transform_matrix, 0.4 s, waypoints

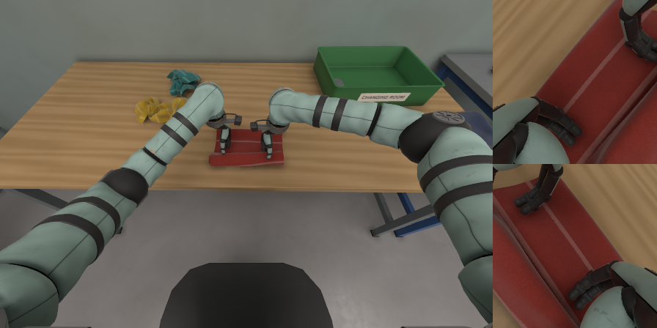R 526 -70 27, -47 0 -88, 88 14 -46, 39, tips 13 13 104, 17 66 105, 4 63 105. L 546 72 27, -49 1 -87, -87 14 48, 38, tips 13 -14 104, 17 -65 105, 3 -63 105. Base. Head 0 48. Camera 148 0 534, 55 0 -84, 0 -100 0
right matrix: -0.121 0.875 -0.469 0.526 0.991 0.136 -0.001 -0.070 0.063 -0.465 -0.883 0.027; gripper: 0.039; thumb: 0.013 0.013 0.104; index: 0.017 0.066 0.105; middle: 0.004 0.063 0.105
left matrix: -0.125 -0.865 -0.486 0.546 -0.991 0.137 0.012 0.072 0.056 0.483 -0.874 0.027; gripper: 0.038; thumb: 0.013 -0.014 0.104; index: 0.017 -0.065 0.105; middle: 0.003 -0.063 0.105
base: 0.000 0.000 0.000
head: -0.001 0.839

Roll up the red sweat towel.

right matrix: -0.138 0.981 -0.136 0.545 0.990 0.137 -0.019 -0.068 0.000 -0.137 -0.991 0.025; gripper: 0.040; index: 0.018 0.066 0.105; middle: 0.003 0.066 0.105
left matrix: -0.136 -0.980 -0.143 0.562 -0.991 0.134 0.020 0.071 0.000 0.144 -0.990 0.023; gripper: 0.041; thumb: 0.013 -0.013 0.105; index: 0.017 -0.067 0.105; middle: 0.003 -0.066 0.105
head: -0.002 0.839
